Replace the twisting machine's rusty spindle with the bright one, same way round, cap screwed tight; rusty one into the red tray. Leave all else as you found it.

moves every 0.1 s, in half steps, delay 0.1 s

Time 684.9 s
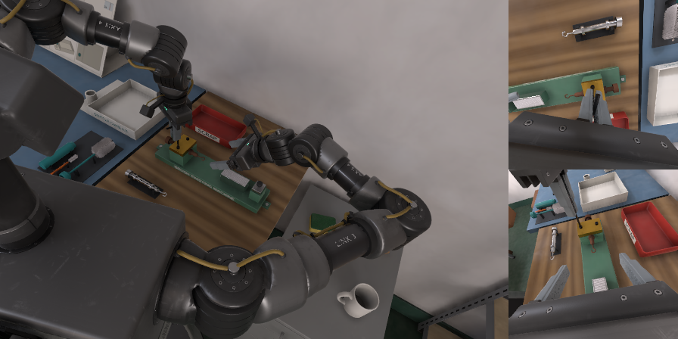C550 R504669398432564536547500588092e594626328 L470667408499600499423500564005e413580395

L506500498500368500500e502498498
L506500500500368500500e504500500
L506500500500368500500e506500498
L506500502500368500500e504504500
L506500504500366502500e506500496
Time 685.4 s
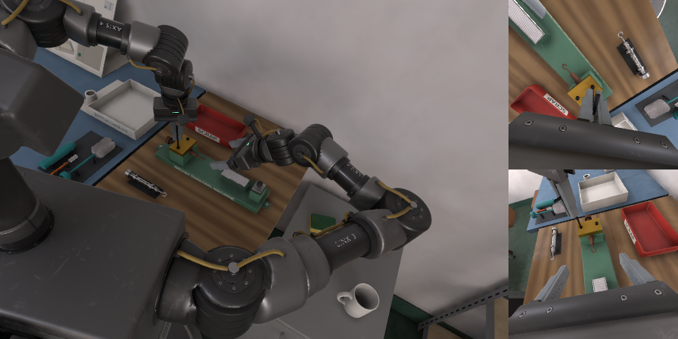C550 R504670398432564536547500588092e594626328 L472667408501600499407500463005e413580395

L504500504500366502500e506504500
L504500506502368502500e504498498
L502500506502366500500e502496498
L500500508500368500500e502498498
L498500508500368500500e502498498
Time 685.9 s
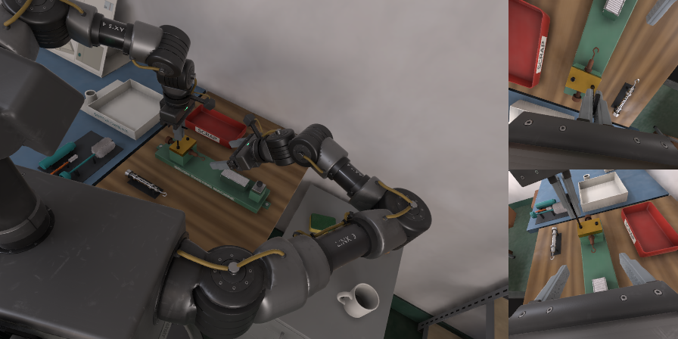C550 R504669398432564536547500588092e594626328 L473667409501600500490500401005e414580394

L498500508500368502500e504504500
L496500506500368502500e502500500
L496500506500372502500
L496500504500390500500e496510506
L496498502500418500500
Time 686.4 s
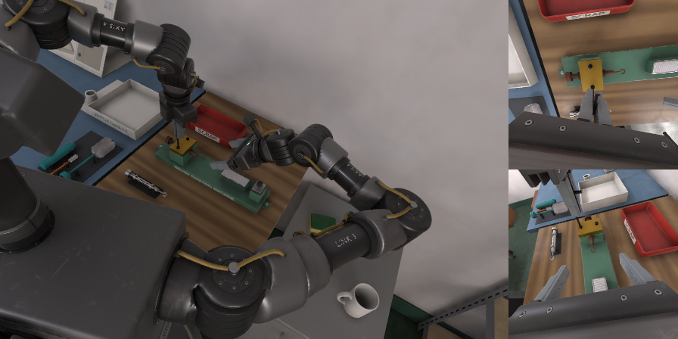C550 R504669398432564536547500588092e594626328 L472667410500600500580500440005e414582395

L498494502500462500500
L500490500500504500500
L502488498500550500500
L502494496502584500500
L502498496500610500500e508472484
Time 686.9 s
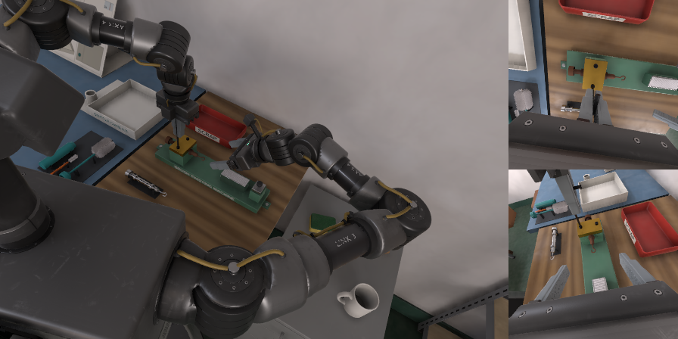C550 R504669398432564536547500588092e594626328 L472666410500600500574500433005e414580394

L502500494500622500500
L502498494500630498500
L500500492500632498500
L498500494500632500500
L498500492500632500500
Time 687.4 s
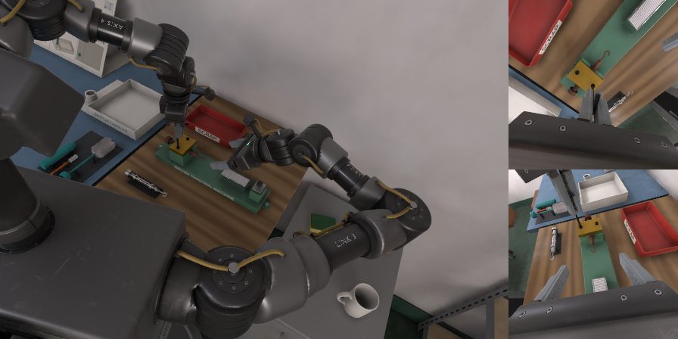C550 R504669398432564536547500588092e594626328 L472666409501600499480500402005e415574391

L498498494500634500500
L496498494500632498500
L494500496502632498500e507468478
L492500498502632498500e505474482
L494498500500632500500e504484488
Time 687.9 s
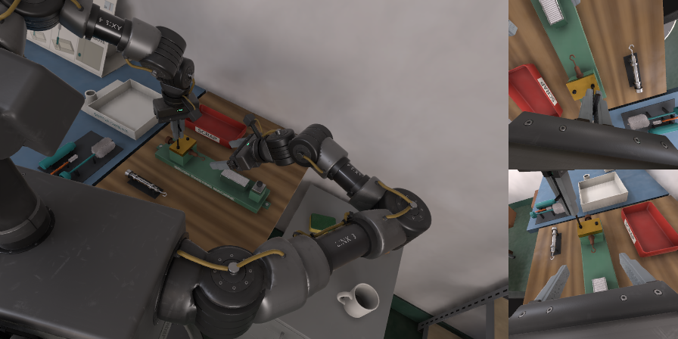C550 R504669398432564536547500588092e594626328 L471666408500600500404500472005e417568386

L494498500500632500500e498496498
L494500502500630500500e498498500
L492500502500632500500e496496500
L494500504500632500500e496498500
L496500504500634498500e496502502
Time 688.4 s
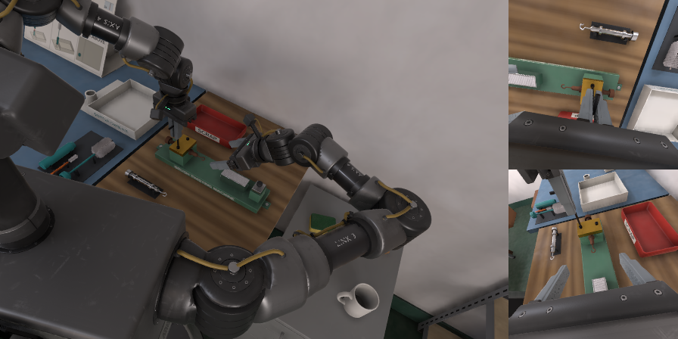C550 R504669398432564536547500588092e594626328 L470666408500600499430500571005e417567386

L498500506500630498500e498500500
L498500508500632498500e498500500
L498500508502632500500e500502502
L500500506502634500500e500504502
L502498504500634500500e502506504
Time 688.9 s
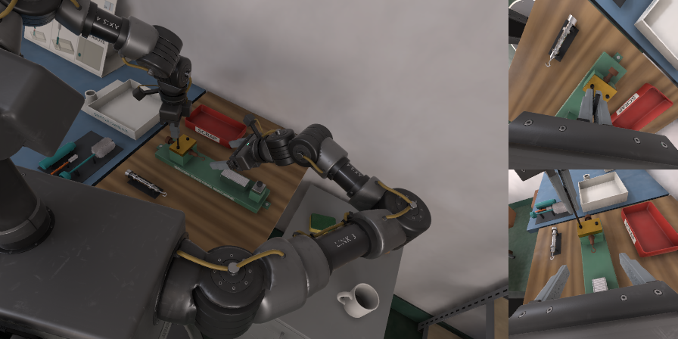C550 R504669398432564536547500588092e594626328 L470666410500600500529500596005e416567386

L504500504500628500500
L504500504500612500500e502504502
L502500502500586500500
L502500500500550500500
L500498500500522500500
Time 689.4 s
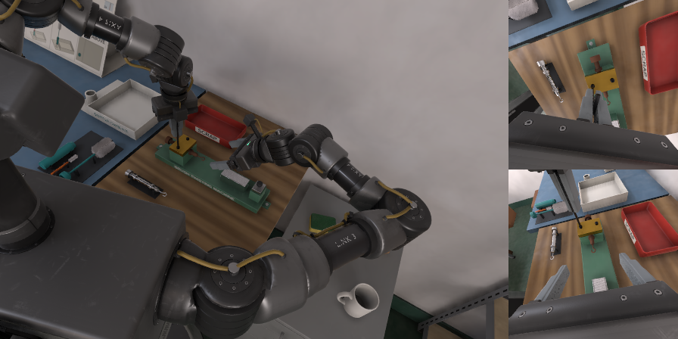C550 R504669398432564536547500588092e594626328 L470666411500600500589500545005e417567386

L500498500
hold
L500500500
L500502500
L500504500
L500508498500492500500
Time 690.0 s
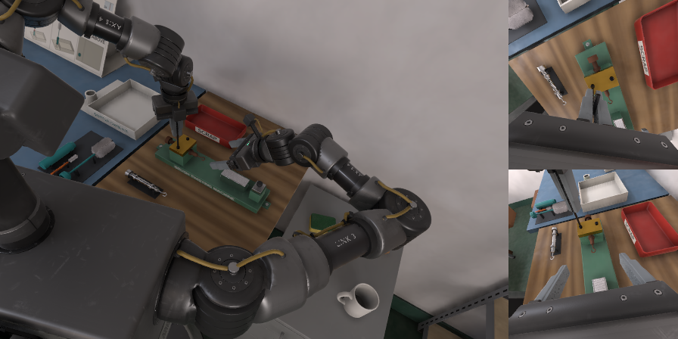C550 R504669398432564536547500588092e594626328 L470666411500600500590500543005e417568386

L500508498500478500500
L498508498500458500500
L498504498500438500500
L498502496500416500500
L496500496500392500500
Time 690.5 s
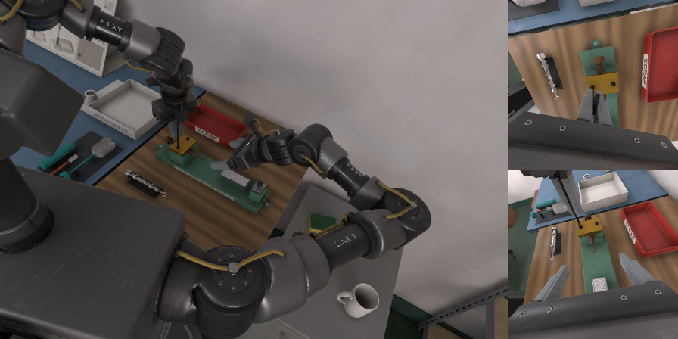C550 R504669398432564536547500588092e594626328 L470667410499600500567500574005e416570388

L498500494500376498500
L498500494500366498500
L500500494500366498500
L502500494500366500500
L504500494500366500500
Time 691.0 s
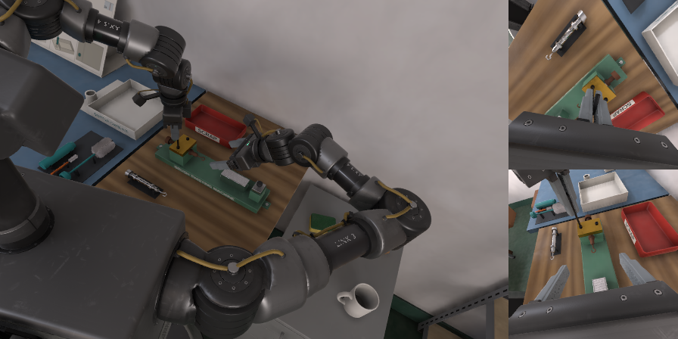C550 R504669398432564536547500588092e594626328 L470667409499600500470500595005e413577393

L504500494500366500500e496522512
L504500496500364498500e496510506
L506500496500366498500e500504502
L506500498500366500500e502504500
L508500500500368500500e506500498
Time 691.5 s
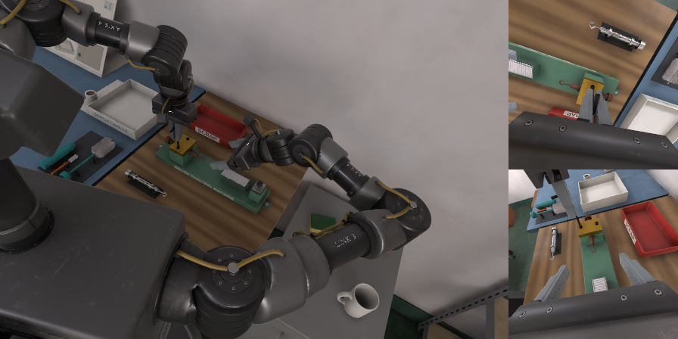C550 R504669398432564536547500588092e594626328 L471667408500600500402500517005e413580395

L506500502500366500500e504502500
L506500502500366500500e506498498
L506500504500368500500e504504500
L504500504500368500500e508498496
L504500506500366500500e504500498
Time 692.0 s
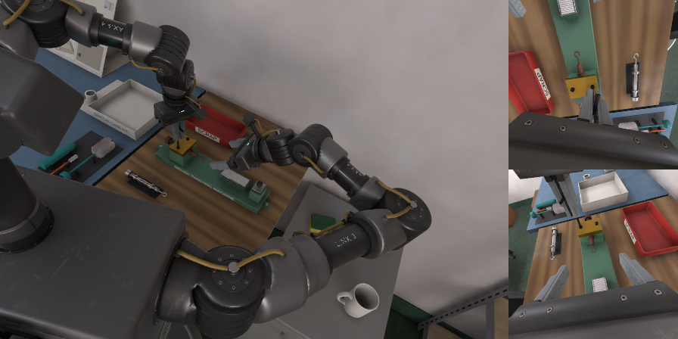C550 R504670398432564536547500588092e594626328 L472667408501600499439500421005e414580394

L502500506500368500500e502500500
L500500506500366500500e502500500
L500500506500366500500e498504502
L498500506500366500500e502498498
L496500506500368500500
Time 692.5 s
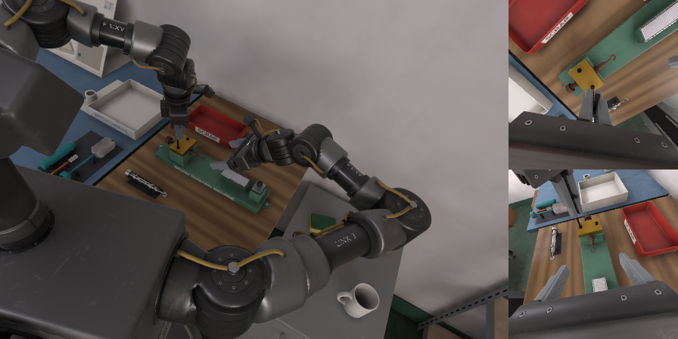C550 R504670398432564536547500588092e594626328 L473667410501600500542500409005e414580394

L496500504500378500500
L496500504500402500500
L498496502498438500500
L500492500500482500500
L502488498500528500500
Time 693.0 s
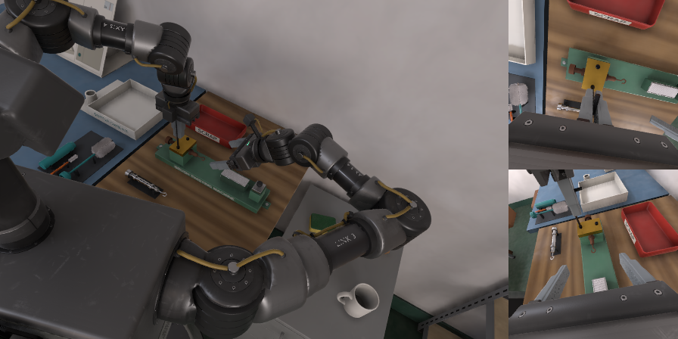C550 R504669398432564536547500588092e594626328 L472667411500600500589500455005e414584396

L502490498500568500500
L502496496500598500500
L502500496500616500500
L504500494500626498500e504472486
L502500494500632500500
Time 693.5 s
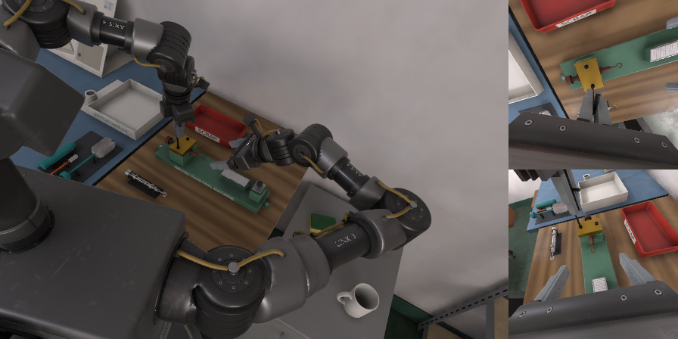C550 R504669398432564536547500588092e594626328 L473666410500600500533500406005e415579394

L500498492500634500500
L498500492500632500500
L496500494500632498500e503466480
L496500494500632498500
L494498496500632500500
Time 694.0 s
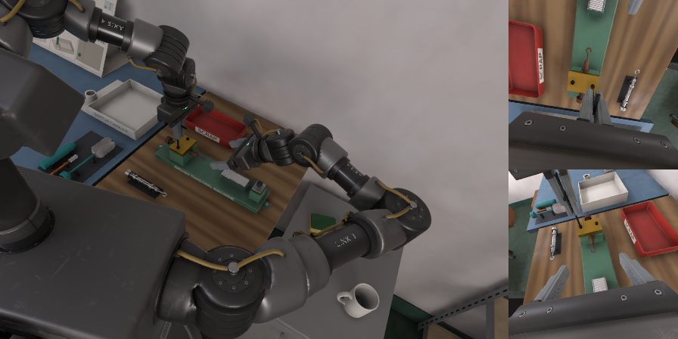C550 R504670398432564536547500588092e594626328 L472666408501600499432500426005e416572389

L494498496500632500500
L494500498502632500500
L492500500500634498500e502480488
L492500500500632500500e498492496
L494498502500632500500e494498502
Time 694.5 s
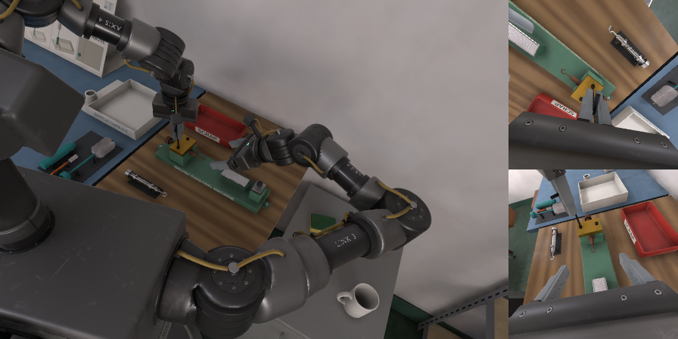C550 R504669398432564536547500588092e594626328 L471666408500600499403500525005e417567386

L494500504500632500500e496500502
L496500506500630500500e496500502
L496500506500632500500e496502502
L498500506500632500500e498500500
L498498506500632500500e498500500
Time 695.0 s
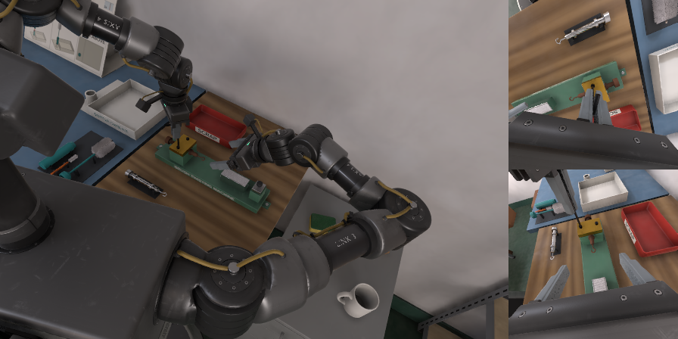C550 R504669398432564536547500588092e594626328 L470666409499600500475500597005e416567386

L500498506500632500500e500502502
L502500506500632500500e500502500
L504500506500632500500e502504502
L504500504500620500500
L504500502500600500500e500502502
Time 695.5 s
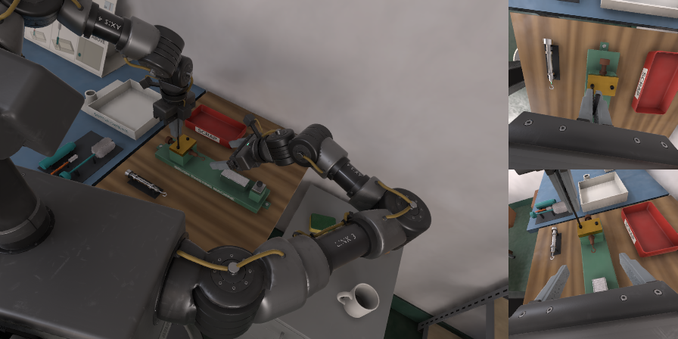C550 R504669398432564536547500588092e594626328 L470666410500600500573500569005e417567386

L502500502500568500500
L500500500500534500500e494508508
hold
L500500500500502500500
hold
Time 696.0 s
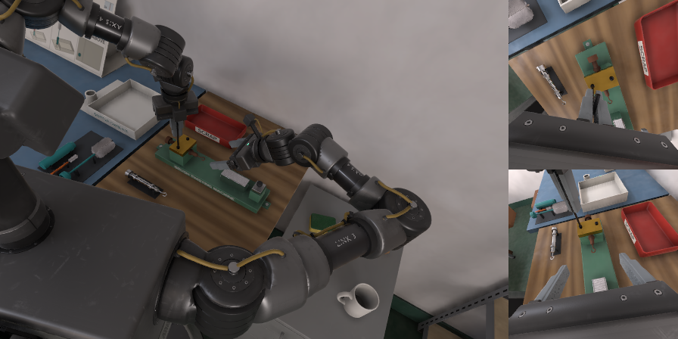C550 R504669398432564536547500588092e594626328 L471666411500600501590500544005e417568387

hold
L500500498
L498504498500496500500
L498506498500486500500
L498508500500470500500
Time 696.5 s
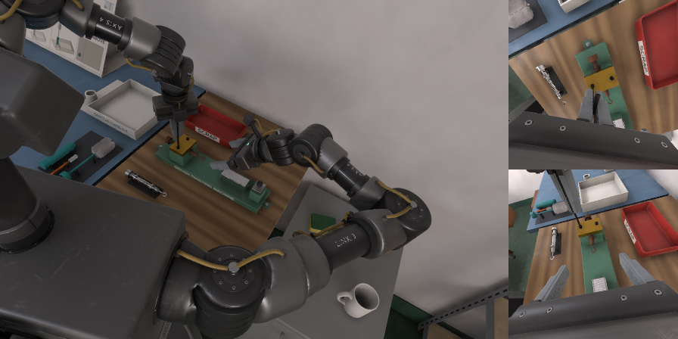C550 R504669398432564536547500588092e594626328 L470667410500600501589500546005e417569387

L498506498500448500500
L498504496500428498500
L496502496498402498500
L496500494498382498500
L498500494498370500500
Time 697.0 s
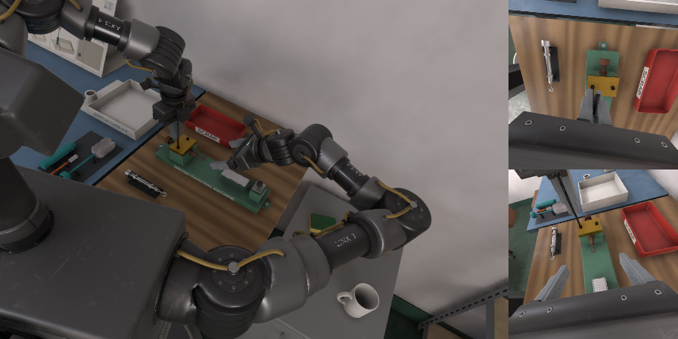C550 R504669398432564536547500588092e594626328 L470667410500600500543500590005e414573391

L500500492500368500500
L500500492500366500500
L502500492500366498500
L504500494498366498500e496518510
L504500494498368498500e498508504
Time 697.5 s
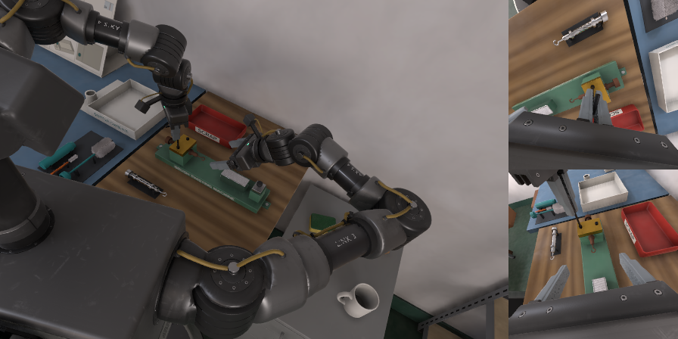C550 R504669398432564536547500588092e594626328 L470667408500600500440500580005e412580395

L506500496500368500500e506498496
L506500496500366500500e504504500
L508500498500366500500e506502498
L506500500498364500500e504506502
L506500502498366500500e506500498
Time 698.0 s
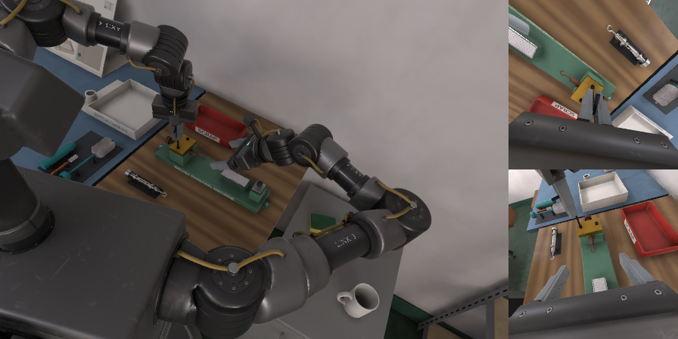C550 R504669398432564536547500588092e594626328 L471667408500600500401500485005e413580394

L506500502500366500500e504502500
L506500502500368500500e506500498
L504500504500368500500e504500498
L502500506500368500500e504502500
L502500506500368500500e504500498
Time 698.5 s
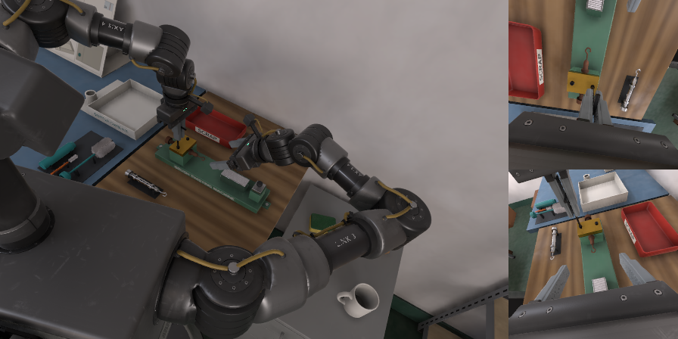C550 R504669398432564536547500588092e594626328 L473667409501600500467500405005e414580394

L500500506500366500500e502502500
L498500506498368500500e498500500
L498500506498366500500
L496500504498372500500e498502502
L496500502500390500500
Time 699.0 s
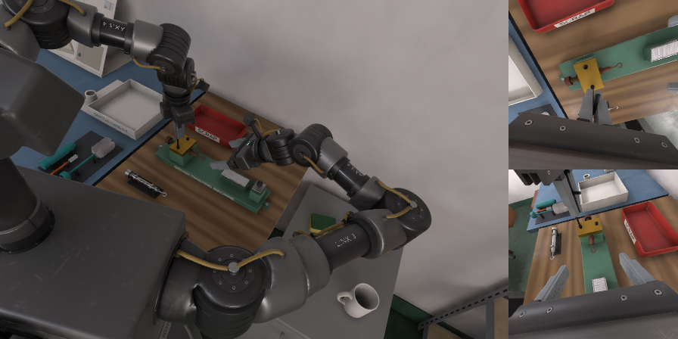C550 R504669398432564536547500588092e594626328 L472667410500600500569500427005e414581395

L496498502500420500500
L498494500500462500500
L500490498498502500500
L502488498500548500500e504476488
L504492496500582500500e506474486
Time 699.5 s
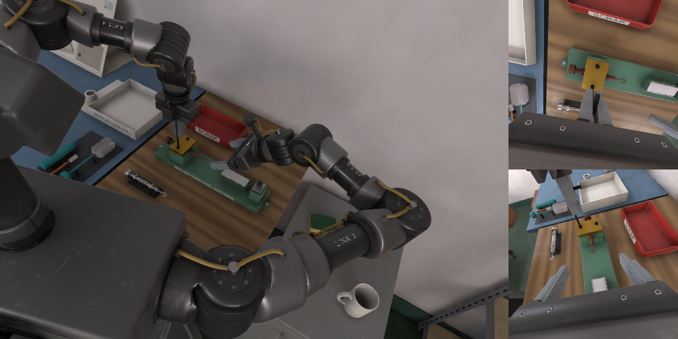C550 R504669398432564536547500588092e594626328 L472666410500600500584500445005e414580394

L504498496502610500500e506474486
L502500494500624500500
L502500494500630500500
L500498494500632500500
L500498494500634498500
